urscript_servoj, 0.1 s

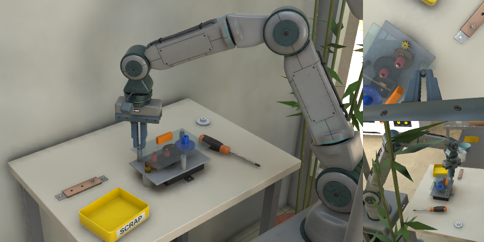R joints -16 25 26 91 -12 67 -90, 484 297 948, 0 0 -100, 71 70 -1, 8. Torso joints 398. Camera -422 875 1617, 68 -54 -49, -61 -79 2
servoj([-0.2760, 0.4371, 0.4556, 1.5938, -0.2055, 1.1639, -1.5692])
rq_move(236)
set_torso([0.398])

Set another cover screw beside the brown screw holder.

servoj([-0.2181, 0.4521, 0.5390, 1.5959, -0.2466, 1.1673, -1.9886])
rq_move(255)
